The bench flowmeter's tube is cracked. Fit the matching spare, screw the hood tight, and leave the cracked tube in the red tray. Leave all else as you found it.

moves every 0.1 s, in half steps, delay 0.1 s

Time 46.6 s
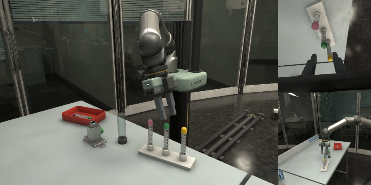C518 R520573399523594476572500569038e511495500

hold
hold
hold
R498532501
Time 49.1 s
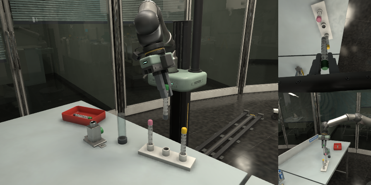C518 R518553400526594477566500575016e511489503

R412504536500492500500
R402514541500492500500
R399518543500492500500
R399518543500494500500
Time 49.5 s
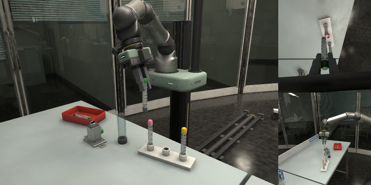C518 R499552408527594479561500579016e501487509

R401518542500494500500
R401518542500494500500
R401518542500492500500
R399518543501492502500
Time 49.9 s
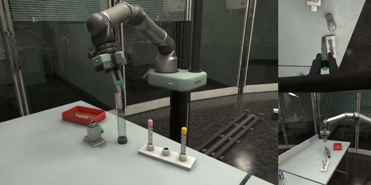C518 R477556418528594480557500582016e490489514

R404520540501494502500
R420528534500494500500
R440538527500494500500
R465538514500496500500
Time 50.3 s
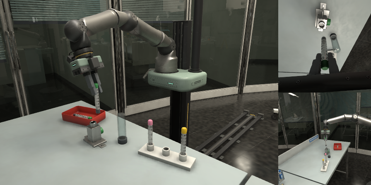C518 R456561427529594482553500585016e481496517

R488530504500496500500
R498516501
hold
R500500500
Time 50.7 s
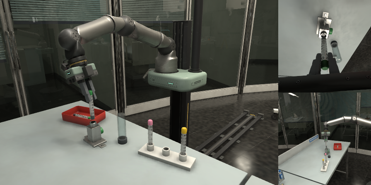C518 R452567429530594483550500587016e478500517

hold
R502502499
R500512500
R500522500
R500526500
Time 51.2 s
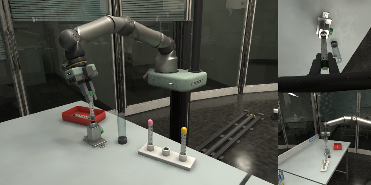C518 R452568429530594483550500586016e478501517

R500524500
R500518500
R500514500
hold
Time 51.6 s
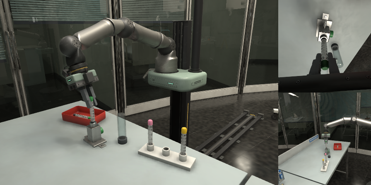C518 R452573429530594483550500586016e477503517

hold
R500502500500500500538
hold
hold
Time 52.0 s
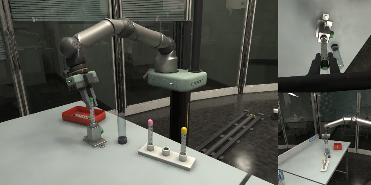C518 R452574429530594482550500586033e477503517

hold
R500498500
R500484500504492505500
R500468503506482511500
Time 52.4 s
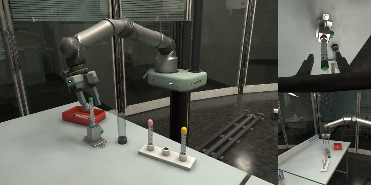C518 R452574429529594483550500587054e477503517

R500454503507474515500
R497446505508470517500
R497444502506468518500
R501448502504468518500
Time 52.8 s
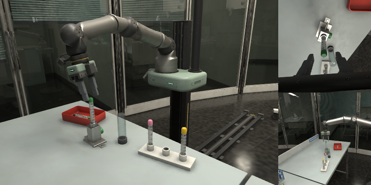C518 R452563429521598493531500595054e482502513

R514464502504468515500
R527482499503466510500
R543502497501464507500
R556516497499464506500
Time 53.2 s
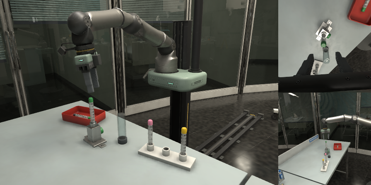C518 R456557429512599499505500600054e487498511

R563522496500464503500
R562524495500462503500
R560524496500462503500
R558524496500464503500
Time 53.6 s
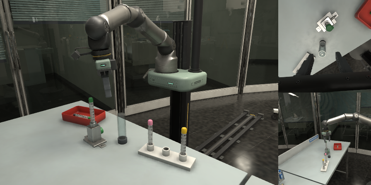C518 R469562428508600502476500597054e491490512

R548530496498464504500
R533538497497464505500
R516542498497464505500
R503544498496468508500
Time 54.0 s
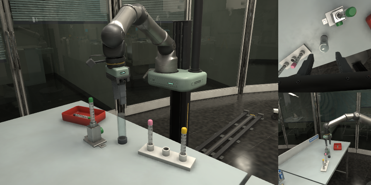C518 R479569428504600502450500587054e494488512

R497536500495476507500
R500524500497484502500
hold
R500504500
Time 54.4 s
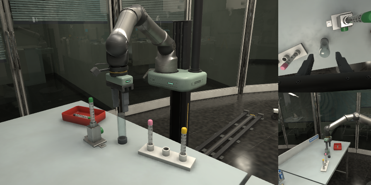C518 R478576427500600500437500577054e493489512

hold
hold
R500528500
R500558500
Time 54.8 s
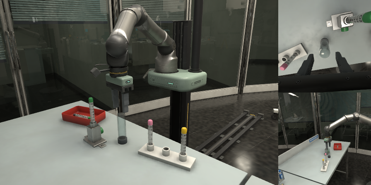C518 R478577427500600500437500578054e493489512

R500576500
R500574500
R500554500
R502528499
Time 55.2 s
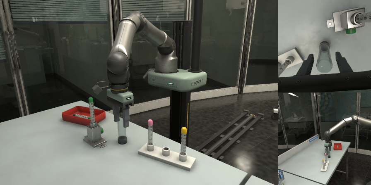C518 R478593427501600501437500578054e492496509

R501510502
R500504500
hold
hold
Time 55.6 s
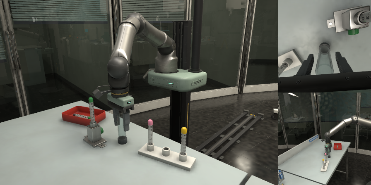C518 R478595427500600500437500578054e492498508

R500500500498500501468
hold
hold
hold
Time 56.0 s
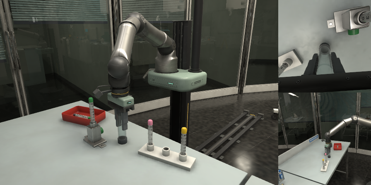C518 R478595427500600500437500578031e492498508

R500494500502498499500
R500470500502494499500
R500442500500492500500
R501416502500488500500
R500402500500486500500
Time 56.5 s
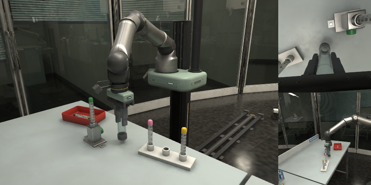C518 R478588427500600500434500575031e492495510

R499396498500484500500
R499396498500484500500
R496402501500484500500
R484408502500484500500
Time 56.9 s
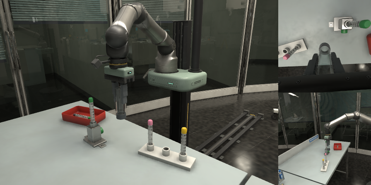C518 R478566427500600500426500567031e493485514

R460422504498484501500
R438442505498484501500
R417456507497484502500
R408466509497484502500
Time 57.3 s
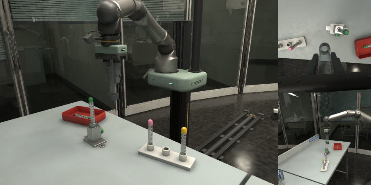C518 R470548428499600499418500557031e492483516

R419482507498484501500
R440498504500486500500
R466510501501490502500e484532492
R487514500501494502500e483524498
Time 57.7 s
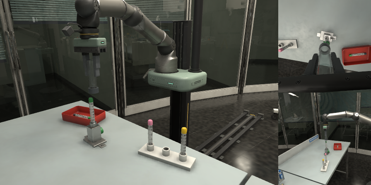C518 R453544430499600497412501547031e488490515

R496508498500496500500
hold
hold
hold
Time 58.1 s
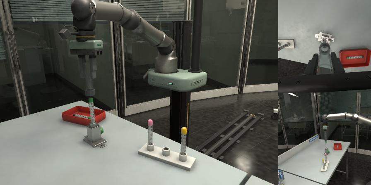C518 R451546430499600498410500544031e485494515

R500530500
R500562500502500499500
R499580498
R499586498502500499500
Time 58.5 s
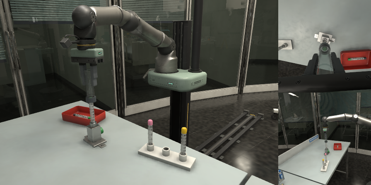C518 R451555430499600498410500543031e484495515

R499584498
R499576498502500499500
R500554500
R500536500
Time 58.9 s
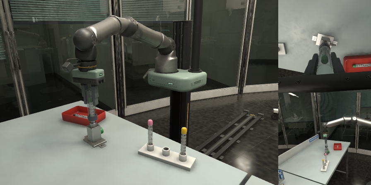C518 R451572429500600500410500543031e481501514

R500520500
R500514500
hold
hold
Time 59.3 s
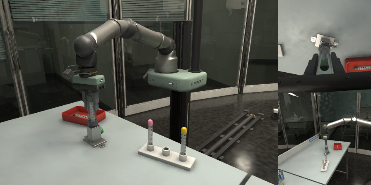C518 R451576429500600500410500544031e481503514

R502504499500532500500
R502504499500568500500
R500504500500590500500
R500504500500602500500
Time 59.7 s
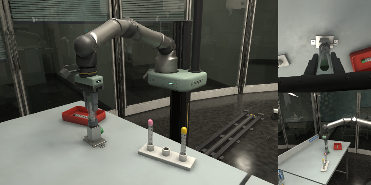C518 R451576429500600500429500571031e482503513

R500504500500608500500
R502504499500610500500
R500504500500610500500
R500502500500610500500
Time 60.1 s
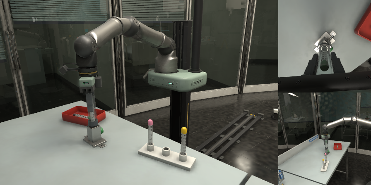C518 R451576429500600500503500600031e484501512

R500502500500610500500
R500502500500610500500
R502502499500608500500
R500502500500608500500
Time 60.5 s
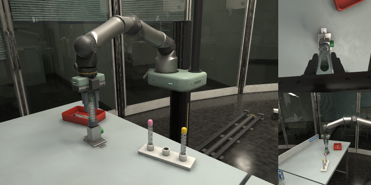C518 R451576429500600500576500565031e487500511

R500502500500610500500e505500493
R500502500500610500500
R500502500500608500500
R500502500500608500500
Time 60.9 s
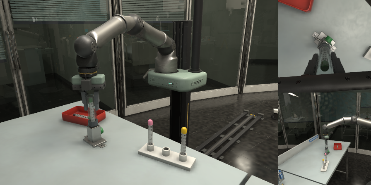C518 R451576429500600500599500487031e489499510

R500502500500608500500
R500502500500608500500
R500502500500608500500
R500502500500608500500
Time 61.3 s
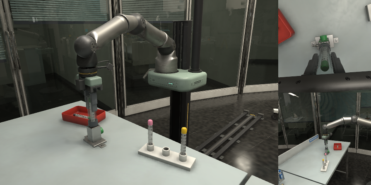C518 R451576429500600500557500418031e492499508

R500502500500608500500
R500502500500610500500
R500500500500608500500
R500500500500608500500
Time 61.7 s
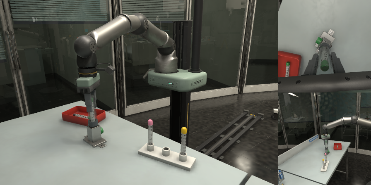C518 R451577429500600500477500403031e495499506

R500500500500608500500
R500500500500608500500
R500500500500608500500
R500500500500608500500
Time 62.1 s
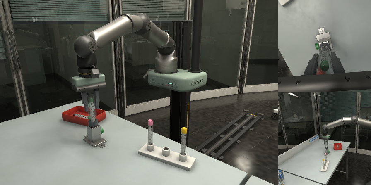C518 R451577429500600500413500451031e498499504

R500500500500608500500
R500500500500602500500
R500500500500574500500
R500500500500546500500
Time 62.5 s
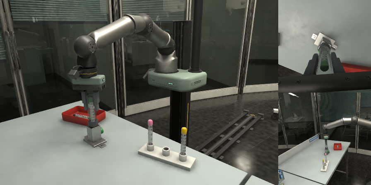C518 R451577429500600500403500526031e500500503

R500500500500534500500
R500500500500532500500
R500500500500528500500e526512485
R500500500500516500500
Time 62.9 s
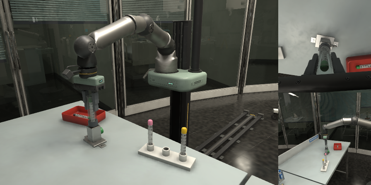C518 R451577429500600500414500551031e501500502

hold
hold
R500500500500498500511
hold
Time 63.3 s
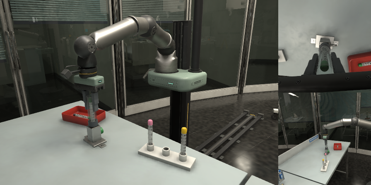C518 R451577429500600500416500555031e504502500

hold
hold
R500500500500494500500
R500500500500466500500
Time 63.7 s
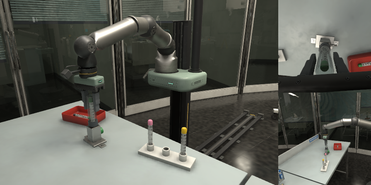C518 R451577429500600500416500554042e504502500

R500500500500434500500
R498498501500410500500
R500500500500398500500
R502500499500394500500
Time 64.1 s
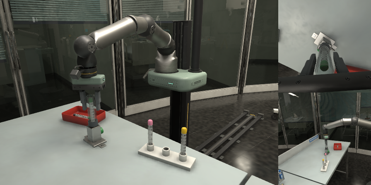C518 R451576429500600500400500502042e503501501

R500500500500392500500
R498500501500392500500
R500500500500392500500
R500500500500392500500
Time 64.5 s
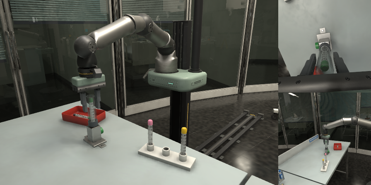C518 R451577429500600500431500428042e500500503

R500500500500392500500
R500500500500392500500
R500500500500392500500
R500500500500392500500e492500503
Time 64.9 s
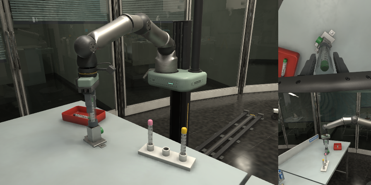C518 R451577429500600500507500400042e498499504

R500500500502392499500
R500500500502392499500
R500500500500392500500
R500500500500392500500
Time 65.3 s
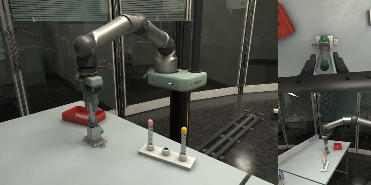C518 R451577429500600500579500438042e495499506

R500500500500392500500
R500502500500392500500
R501500502500392500500
R502500499500394500500
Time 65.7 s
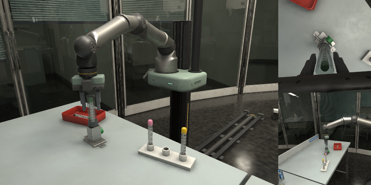C518 R451577429500600500599500517042e493499507

R500500500500392500500
R500500500500392500500
R500500500500392500500
R500500500500392500500
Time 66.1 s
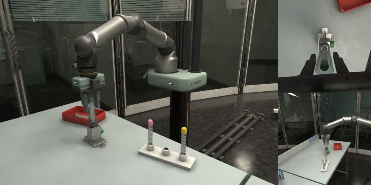C518 R451576429500600500554500584042e490499509

R500500500500392500500
R500500500500392500500
R500500500500392500500
R500500500500392500500
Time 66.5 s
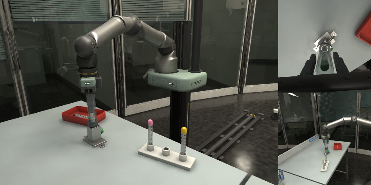C518 R451577429500600500474500597042e487500510

R500500500500396500500
R500500500500408500500
R500500500500426500500
R498500501500460500500
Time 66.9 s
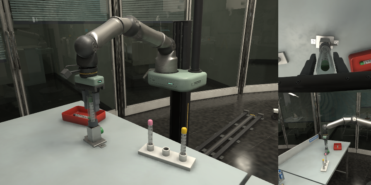C518 R451576429500600500416500554042e485501512

R499500498500488500500
hold
hold
R500498500500500500479
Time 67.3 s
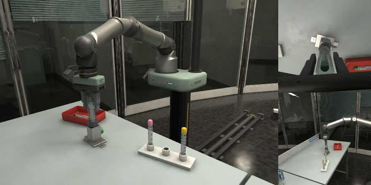C518 R451577429500600500410500544042e484502512

hold
hold
hold
R502500499500508500500
R502500499500536500500
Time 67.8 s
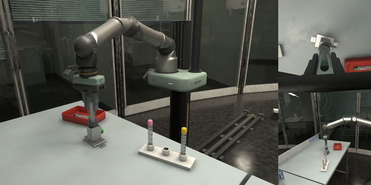C518 R451576429500600500410500543031e484502512

R503500500500566500500
R503500500500590500500
R502500499500604500500
R502500499500608500500
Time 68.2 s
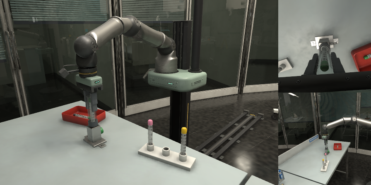C518 R450576429500600500438500579031e485501511

R502500499500608500500
R502500499500608500500
R502500499500610500500
R502500499500610500500
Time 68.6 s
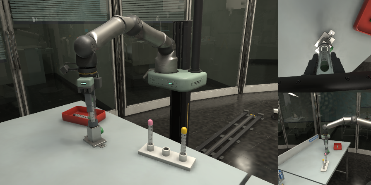C518 R450577429500600500516500599031e488500510

R502500499500608500500
R502500499500608500500
R502500499500610500500
R502500499500610500500
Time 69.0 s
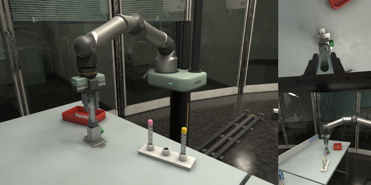C518 R451577430500600500584500555031e491499508

R502500499500608500500
R502500499500608500500
R502500499500608500500
R499500498500608500500
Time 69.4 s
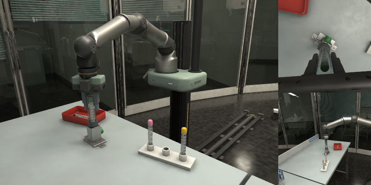C518 R451577430500600500597500475031e494499507

R499500498500608500500
R499500498500608500500
R500500500500608500500
R500500500500610500500
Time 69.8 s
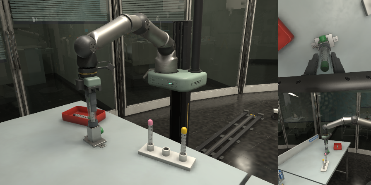C518 R451577429500600500547500412031e496499505

R500500500500610500500
R500500500500608500500
R500500500500608500500
R500500500500608500500
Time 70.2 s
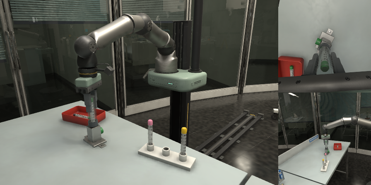C518 R451577429500600500466500406031e499499504

R500500500500608500500
R500500500500608500500
R500500500500608500500
R500500500500608500500
